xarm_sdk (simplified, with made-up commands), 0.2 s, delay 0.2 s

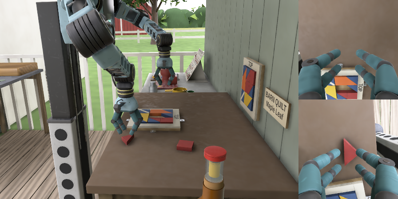R 204 -206 50, 0 0 -100, -97 23 0, 30, tips 19 -23 131, 19 23 131, -19 23 131, -19 -23 131. L 339 237 131, 0 0 -100, 100 -4 0, 29, tips 18 23 131, 19 -23 131, -19 -23 131, -19 23 131. Base. Camera 365 -1114 446, -8 95 -29, 100 7 -3
right.set_servo_cartesian([203.9, -206.0, 49.8, -179.9, -0.1, -103.3])
right.set_gripper_position(226)
right.move_thumb(18.6, -23.2, 130.8)
right.move_index(18.6, 22.7, 130.9)
right.move_middle(-18.6, 22.7, 130.9)
right.move_ring(-18.6, -23.0, 130.7)
left.set_servo_cartesian([339.5, 236.7, 131.0, 179.9, -0.1, 87.7])
left.set_gripper_position(222)
left.move_thumb(18.4, 22.8, 131.3)
left.move_index(18.6, -22.6, 130.8)
left.move_middle(-18.6, -22.8, 130.8)
left.move_ring(-18.6, 22.6, 130.9)
base.move(0.0, 0.0, 0.0)

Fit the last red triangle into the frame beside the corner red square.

right.set_servo_cartesian([202.9, -207.0, 32.0, -180.0, -0.1, -103.4])
right.set_gripper_position(231)
right.move_thumb(18.5, -23.3, 130.8)
right.move_index(18.6, 23.1, 130.8)
right.move_middle(-18.6, 23.1, 130.9)
right.move_ring(-18.6, -23.1, 130.8)
left.set_servo_cartesian([339.3, 236.8, 131.1, 179.9, -0.1, 87.7])
left.set_gripper_position(223)
left.move_thumb(18.4, 22.6, 131.2)
left.move_index(18.6, -22.7, 130.8)
left.move_middle(-18.6, -22.8, 130.6)
left.move_ring(-18.6, 23.7, 130.7)
base.move(0.0, -0.1, 0.0)
